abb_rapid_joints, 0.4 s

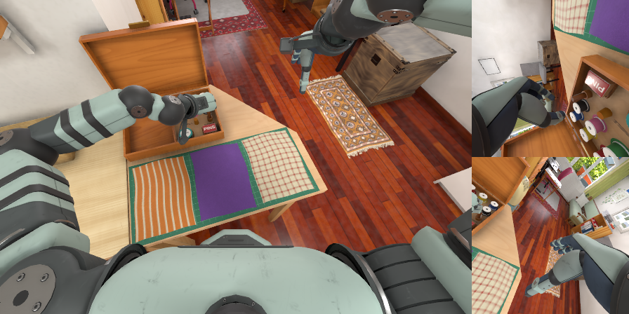R joints 151 30 58 112 65 -12 -12, 489 -145 1067, 0 0 -100, 100 0 0, 81, tips 13 -10 103, 18 89 104, 3 90 105, -11 90 102. L joints 79 45 99 113 44 36 -126, 567 106 874, 63 24 -73, -36 93 -1, 17, tips 13 -19 104, 12 -60 106, 6 -36 62, -8 -34 55. Torso joints 650. Base. Head 0 62. Camera 118 0 1363, 47 0 -89, 0 -100 0
T_ROB_R: MoveAbsJ [151.2,30.4,57.9,112.0,64.6,-12.2,-11.6], vmax, fine, tool0;
T_ROB_R: g_MoveTo 80.6;
T_ROB_R: Set_thumb [12.5,-10.3,103.3];
T_ROB_R: Set_index [17.8,89.0,104.3];
T_ROB_R: Set_middle [3.3,89.6,105.3];
T_ROB_R: Set_ring [-10.5,89.9,102.2];
T_ROB_L: MoveAbsJ [79.4,45.3,99.3,112.8,44.5,35.8,-126.1], vmax, fine, tool0;
T_ROB_L: g_MoveTo 16.5;
T_ROB_L: Set_thumb [12.6,-18.8,104.1];
T_ROB_L: Set_index [12.3,-59.6,105.6];
T_ROB_L: Set_middle [5.6,-36.3,61.7];
T_ROB_L: Set_ring [-8.4,-34.0,54.9];
Set_torso [649.5];
Set_base [0.0,0.0,0.0];
Set_head [-0.1,62.1];

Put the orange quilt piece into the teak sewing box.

T_ROB_L: MoveAbsJ [80.5,44.7,99.6,112.7,47.1,35.1,-123.6], vmax, fine, tool0;
T_ROB_L: g_MoveTo 16.6;
T_ROB_L: Set_thumb [12.8,-18.9,104.1];
T_ROB_L: Set_index [12.3,-59.4,105.6];
T_ROB_L: Set_middle [5.5,-36.4,61.9];
T_ROB_L: Set_ring [-8.5,-34.5,54.5];
